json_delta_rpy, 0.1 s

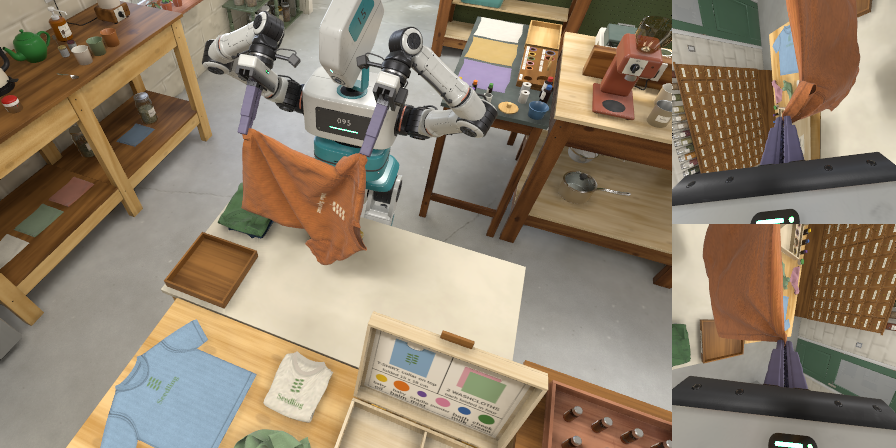R 511 -144 1357, 74 0 -67, 67 -4 74, 3. L 505 174 1374, 74 -10 -67, -68 -5 -74, 3. Base. Camera 1251 363 2018, -61 -21 -76, -33 94 0

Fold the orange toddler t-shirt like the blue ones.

{"right": {"position": {"x": -0.8, "y": 0.3, "z": 7.4}, "rotation": {"roll": -0.2, "pitch": 0.3, "yaw": 0.5}, "grip": 0.03}, "left": {"position": {"x": 0.1, "y": -0.3, "z": 1.1}, "rotation": {"roll": 0.7, "pitch": -0.5, "yaw": -0.2}, "grip": 0.03}}
